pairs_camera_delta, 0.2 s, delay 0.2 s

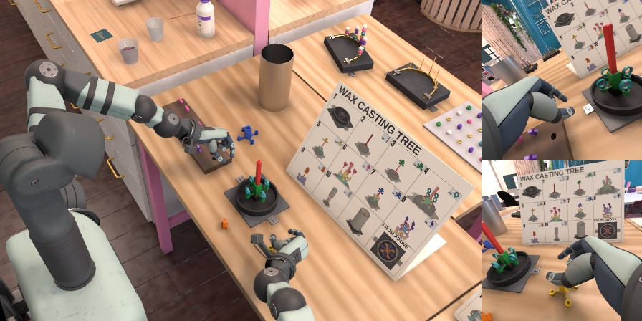R 100 177 1173, -28 -22 93, 94 -24 23, 19, tips 13 17 104, 13 62 105, 5 37 62, -9 34 55. L -36 -10 1340, 38 76 54, -78 57 -26, 6, tips 12 -26 104, 13 -53 105, 5 -37 62, -8 -33 55. Base. Camera 1093, 1 -65 -76

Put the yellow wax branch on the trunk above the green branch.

R: position x=+8 y=+39 z=-24 rotation rx=-2.7 ry=+7.1 rz=+6.3 thumb thumb_x=+0 thumb_y=+0 thumb_z=+0 index index_x=+0 index_y=+0 index_z=+0 middle middle_x=+0 middle_y=+0 middle_z=+0 ring ring_x=+0 ring_y=+0 ring_z=+0 | L: position x=-44 y=-64 z=+56 rotation rx=-3.4 ry=-2.5 rz=+2.7 grip=+1 thumb thumb_x=+0 thumb_y=+0 thumb_z=+0 index index_x=-1 index_y=+0 index_z=+0 middle middle_x=+0 middle_y=+0 middle_z=+0 ring ring_x=+0 ring_y=+0 ring_z=-1 | base forward=+0 left=+0 turn_left=+0.0
